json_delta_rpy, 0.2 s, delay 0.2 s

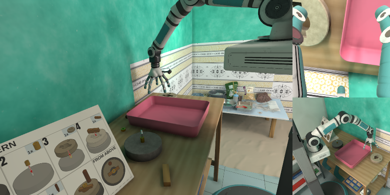R 719 -31 135, 4 -4 -100, 51 86 -2, 158, tips 0 -90 147, 86 -28 146, 53 73 147, -53 73 147, -86 -28 147. Base. Camera -72 804 489, 69 -63 -34, -70 -71 -10

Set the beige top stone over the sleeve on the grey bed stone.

{"arm": {"position": {"x": 4.3, "y": -41.9, "z": -16.2}, "rotation": {"roll": 0.0, "pitch": 0.2, "yaw": -2.8}}}
